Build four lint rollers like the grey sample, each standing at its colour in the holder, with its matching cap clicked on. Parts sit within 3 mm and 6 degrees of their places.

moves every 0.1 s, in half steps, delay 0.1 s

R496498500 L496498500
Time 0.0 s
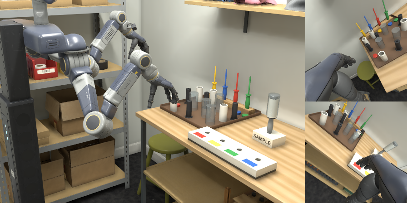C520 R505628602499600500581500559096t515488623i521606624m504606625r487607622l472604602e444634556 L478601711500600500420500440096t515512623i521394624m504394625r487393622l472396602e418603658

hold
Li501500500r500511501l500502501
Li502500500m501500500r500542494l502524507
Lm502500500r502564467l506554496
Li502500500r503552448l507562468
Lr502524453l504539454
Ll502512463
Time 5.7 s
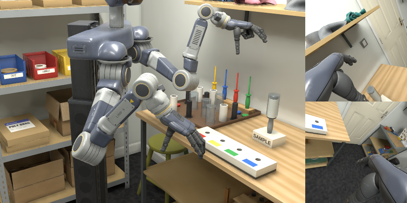C520 R519628494500600501598500480096t515488623i521606624m504606625r487607622l472604602e444634508 L599564613548587486413549503096t515512623i524395624m506394625r490460566l479461560e537607621

L488458535510506473500e554508586
L484470527514508475500e549508595
L484486523519508481500e541508597
L485502521521510484500e534506604
L492516523523510490500e526504608
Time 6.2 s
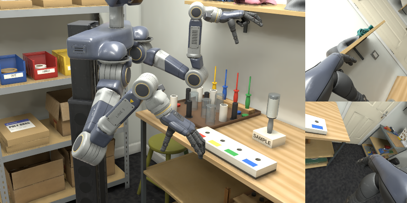C520 R519628494500600501598500480096t515488623i521606624m504606625r487607622l472604602e444634508 L596555620565575493426566514096t515512623i524395624m506394625r490460566l479461560e548609641

L498526530524508496500e518502611
L505532540522508500500e510500616
L512536551520506503500e498498616
L514536561516504505500e488494615
L515536567515502509500e482494608
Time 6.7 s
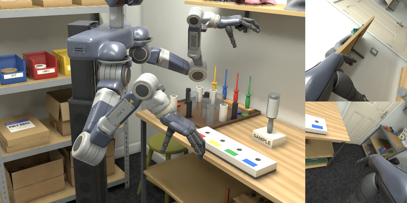C520 R519628494500600501598500480096t515488623i521606624m504606625r487607622l472604602e444634508 L597563629568573505430563534096t515512623i524395624m506394625r490460566l479461560e552609673

L513538573513502511500e472492606
L511540575509500513500e462490607
L506542578505498516500e455490599
L500544578503498518500e448492592
L493546577501498518500e442492584
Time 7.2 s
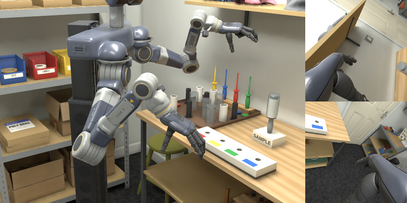C520 R519628494500600501598500480096t515488623i521606624m504606625r487607622l472604602e444634508 L601575649559579513424550541096t515512623i524395624m506394625r490460566l479461560e543607702

L487548577499498518500e434492581
L481548574497496518500e433492571
L477544572495494520500e432492563
L475542566493494521500e432492555
L472540562491494519500e429492549
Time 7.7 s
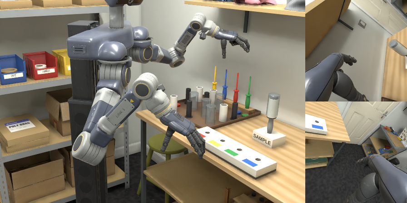C520 R519628494500600501598500480096t515488623i521606624m504606625r487607622l472604602e444634508 L597588670544589514415536537096t515512623i524395624m506394625r490460566l479461560e525604724

L470538558489494517500e431494541
L468534552489494515500e434494533
L467532546489492515500e438492529
L469528540489492513500e443492522
L471524536489494513500e447494518
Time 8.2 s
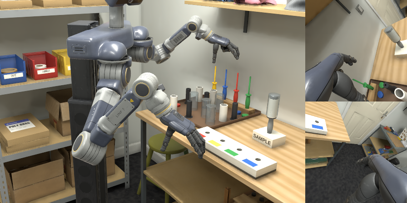C520 R519628494500600500598500480096t515488623i521606624m504606625r487607622l472604602e444634508 L588599685528596507408525529096t515512623i524395624m506394625r490460566l479461560e506603735

L472520532491494511500e455494513
L476516528491494509500e459496511
L477512522490494507500e466496506
L481510517492496505500e472496504
L485508511494498504500e480498503
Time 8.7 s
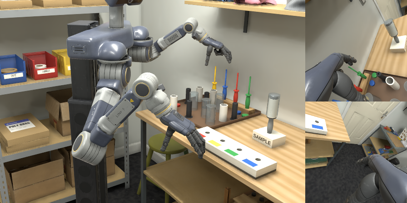C520 R519628494500600500598501480096t515488623i521606624m504606625r487607622l472604602e444634508 L581605693519598499404519521096t515512623i524395624m506394625r490460566l479461560e493601738

L491504509e488496503
L494502504498498502500
hold
hold
hold
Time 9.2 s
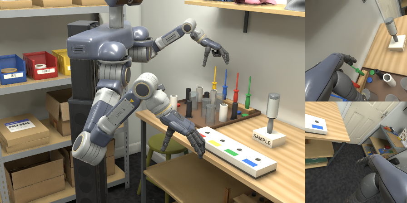C520 R519628494500600500598500480096t515488623i521606624m504606625r487607622l472604602e444634507 L579606694517599496403517519096t515512623i524395624m506394625r490460566l479461560e490601739

hold
hold
L496498500
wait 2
L505502520498490498500t500498501i500503501m500502500
L517506539492480499500t500490501i500513501m500510500
L522508549488472499500t500489501i500515501m500512500
L522510553488466499500t500487501i500512500m500512500
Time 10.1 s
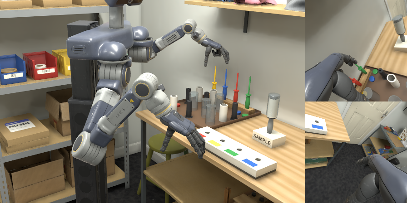C520 R519628494500600500598500480096t515488623i521606624m504606625r487607622l472604602e444634507 L581607700518598494402518508090t515506624i524403626m506400625r490460566l479461560e489602739

L522510551488466499500t500488500i500510500m500512500e492504501
L521508547488466497500t500488500i500511500m500512500
L519506545488466497500t500488500i500511500m500512500
L519508543488466499500t500499500i500499500m500501500
L519508543488466499500t500488499i499504499m500505499r500499499l500500499
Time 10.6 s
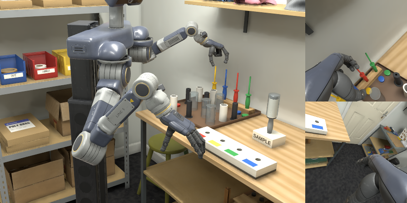C520 R519628494500600500598500480096t515488623i521606624m504606625r487607622l472604602e444634508 L588610713522597488405518474054t515488625i524421626m506418625r490460566l479461560e488604738

L519508543488464497500t500499500i500503500m500504500r500499500l500500499
L517508543488464497500t500496500l501500500
L517506541488466499500t500497500i500502500m500502500r500500501l500500501e512496499
L519506541488466499500t501479496i499509498m500508498r500500498l500500499e516496499
L519508543488466497500t500499500i500501500m500502500r500501500l499500500e514496499
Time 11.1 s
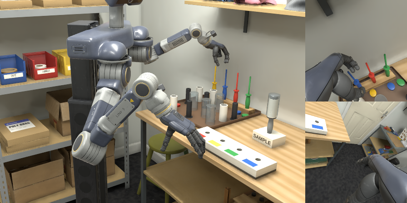C520 R519628494500600500598500480096t515488623i521606624m504606625r487607622l472604602e444634508 L594612726529595484422514439039t515479624i523425625m506424625r490459566l479461560e492605737

L519508543488466497500l501500500e520500497
L519506545488466499500r500500501l501500501e522498496
L519508547488466499500i500498500e524496496
L519510547488466497500e524496496
L519516543488466497500
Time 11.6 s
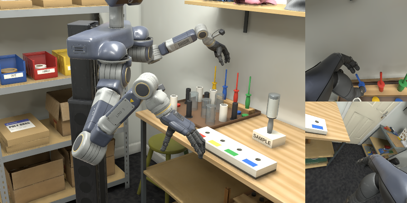C520 R519628494500600500598500480096t515488623i521606624m504606625r487607622l472604602e444634508 L600615737535592483443506418043t515482624i524424625m506424625r490460566l479461560e496605737

L517526541488468499500
L514550533492480499500
L510572523498492500500
L505588512500498500500e489544487
L500596504e483544487
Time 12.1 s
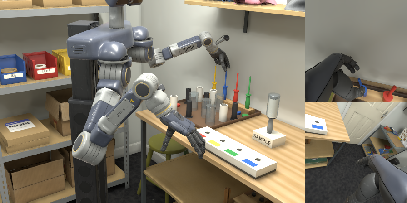C520 R519628494500600500598501480096t515488623i521606624m504606625r487607622l472604602e444634508 L605631746539591483460500408044t515483624i523424625m506424625r490460566l479461560e500612734

L498586500e485542485
L496570498e489536487
L498550498e493524490
L498532500
L498514500
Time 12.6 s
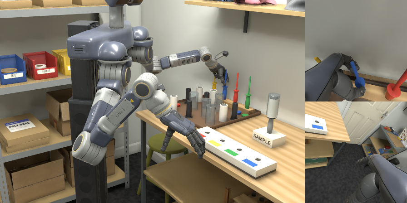C520 R519628494500600500598500480096t515488623i521606624m504606625r487607622l472604602e444634508 L605648746539591483460500408044t515483624i523424625m506424625r490460566l479461560e497620731

hold
hold
L496506496t500495500i500504500m500504500
L495516492t500494500i500505500m500505500
L496522494
L498524498t500495500i500505500m500505500
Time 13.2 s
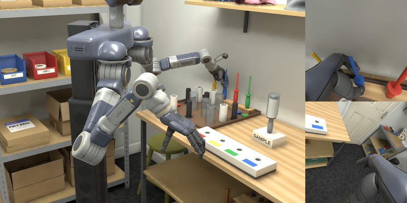C520 R519628494500600500598500480096t515488623i521606624m504606625r487607622l472604602e444634508 L605652745539591483460500408035t515478624i523428625m506428625r490460566l479461560e496623729

L498526502t500496500i500505500m500505500
L498524500t500496500i500505500m500505500
L498518500t500496500i500505500m500505500
L498514500t500495500i500505500m500505500
L498510498t500495500i500505500m500505500
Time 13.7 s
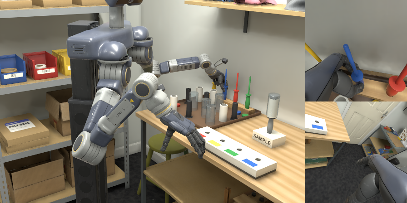C520 R519628494500600500598501480096t515488623i521606624m504606625r487607622l472604602e444634508 L605658746539591483460500408024t515473625i523434625m506434625r490460566l479461560e496625728

L498506500t500495500i500505500m500505500
Lt500499500i500501500m500501500
Lt500489497i499504499m500504498r500500499l500500499
Lt501479493i499508497m500508496r500500497l500500497
Lt502473490i498512496m500511495
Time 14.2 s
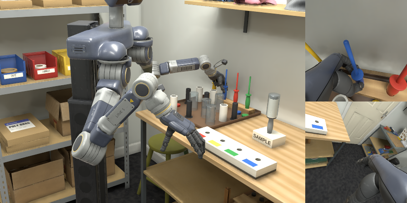C520 R519628494500600500598500480096t515488623i521606624m504606625r487607622l472604602e444634508 L605659746539591484460501408018t516471625i524438626m506438626r490460566l479461560e495626728

L498498500t502475490r500500497l501500497
L498480498t502475490i498513495m499514494r500500497l501499497e501486508
L498456498e505476514
L497428490i498514495r500500497l500500498e509470515
L498410472r500500497l500500498e513466515
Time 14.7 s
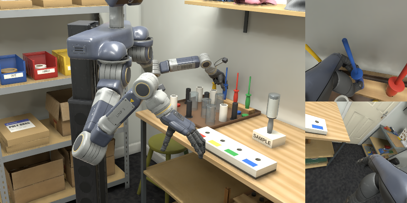C520 R519628494500600500598501480096t515488623i521606624m504606625r487607622l472604602e444634508 L605655745539591484460500408016t515469624i524438625m506438625r490460561l479460555e496623729

L498420442500504500500e517470511
L496442416500506500500e520480505
R498500500 L497454402500508500500t503475491r500499498l500499498e526488498
L497458398500508502500e534488496
L497464398500508502500e540486493
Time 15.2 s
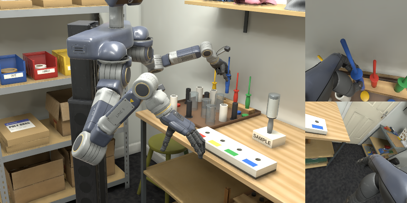C520 R519628494500600500598501480096t515488623i521606624m504606625r487607622l472604602e444634508 L604635725538591482456501410016t515469624i524438625m505438625r490460558l479460552e502616731

L497470396500508500500r499499499l500499499e541486491
L496474394500508500500e547488487
L496480394500510500500e551490480
L498486394500510502500r500498499e554490476
L498492392500510502500e560488470
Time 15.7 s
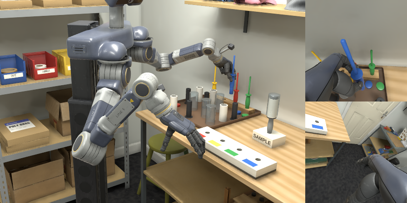C520 R519628494500600500598501480096t515488623i521606624m504606625r487607622l472604602e444634508 L604629699537591480450501413016t515469624i524438625m505438625r490459556l478458551e512614728

L496496392500510500500e560494464
L496500392500510500500e559496458
L496502392500510502500e559494454
L496504392498510502500e558494448
L496508394498510500500e556494442
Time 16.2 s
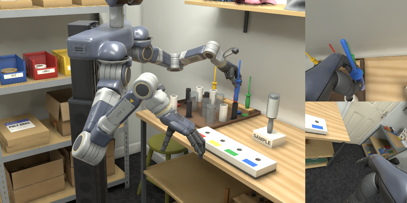C520 R519628494500600500598501480096t515488623i521606624m504606625r487607622l472604602e444634508 L603628668534591477442501418016t515469624i524438625m505438625r490457556l478458551e529611717

L496510394500510500500e554496436
L496510394500510500500e549496434
L496510394500510500500e547496426
L496510394500510500500e543494425
L496512394500510500500e536494421
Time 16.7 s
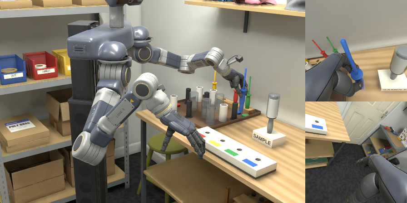C520 R519628494500600500598501480096t515488623i521606624m504606625r487607622l472604602e444634508 L603631638531592474435501424016t515469624i524438625m505438625r490457556l478458551e543610700

L497512396500510500500e532492417
L497512396500510500500e526494416
L496510394500510500500e522492414
L496510394498510500500e516490413
L497512396498510500500e510490411
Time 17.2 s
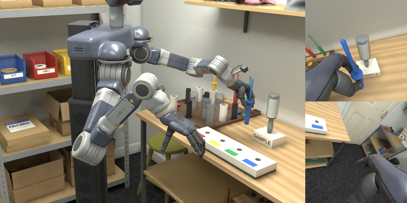C520 R519628494500600500598500480096t515488623i521606624m504606625r487607622l472604602e444634508 L602635608528592472428501431016t515469624i524438625m505438625r490457556l478458551e552608677

L497510396500508500500e504488410
L497510396500508500500e497488406
L497510396500508500500e491484406
L497510398500508500500e483486405
L497512402498506500500e477484407
